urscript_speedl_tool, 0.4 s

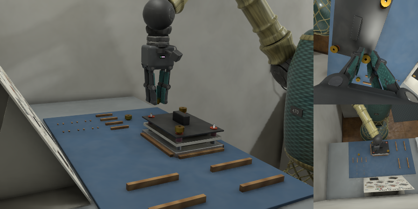R 7 213 936, 1 100 0, -89 1 -46, 20. Base. Camera 342, 1 24 97, 100 -3 0

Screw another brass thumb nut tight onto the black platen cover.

speedl(in_tool([0.008, 0.019, 0.027, 0.00, -0.01, -0.02]), a=5)
rq_move(219)
set_base([0.000, 0.000, 0.000])
